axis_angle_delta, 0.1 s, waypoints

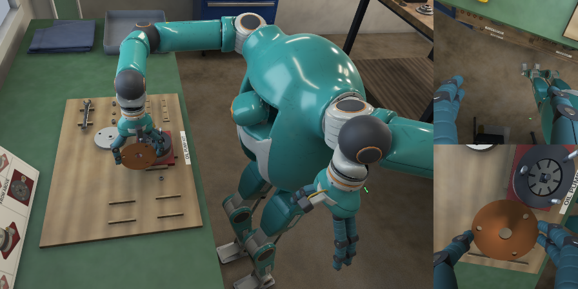R 466 -59 118, 0 0 -100, -100 -1 0, 96, tips 0 -58 146, 12 55 147, -12 55 147. L 233 399 265, 1 0 -100, 0 -100 0, 126, tips 0 75 145, 12 -74 147, -12 -74 147. Base. Camera 602 619 822, -36 -62 -69, -90 43 7

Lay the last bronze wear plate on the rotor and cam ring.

right position: -5.7 -6.9 0.6; rotation: -0.20 0.98 -0.09 0.5; gripper: 8.2; thumb: 0.0 3.5 -0.3; index: 0.0 -2.8 -0.1; middle: 0.0 -2.6 -0.1
left position: 0.1 0.0 -0.1; rotation: -0.17 0.98 0.09 0.6
base: 0.0 0.0 0.0
